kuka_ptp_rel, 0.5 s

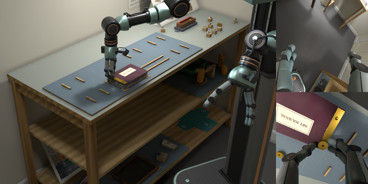R joints 14 12 69 12 -83 -58, 484 -331 61, 0 0 -100, 59 80 0, 29, tips 0 -23 146, 12 22 147, -12 23 147. L joints -40 70 138 7 -70 -143, 379 409 282, 55 31 -77, 80 -44 40, 126, tips 0 75 145, 12 -74 147, -12 -74 147. Torso joints 930. Base. Camera 1074 1240 1008, -36 -77 -53, -91 41 1

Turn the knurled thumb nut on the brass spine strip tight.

R: PTP_REL {A1 0.44, A2 -0.17, A3 -0.43, A4 -0.30, A5 -0.24, A6 -59.07}
R: GRIP(29.0)
L: PTP_REL {A1 -0.03, A2 0.04, A3 0.01, A4 -0.02, A5 0.00, A6 0.05}
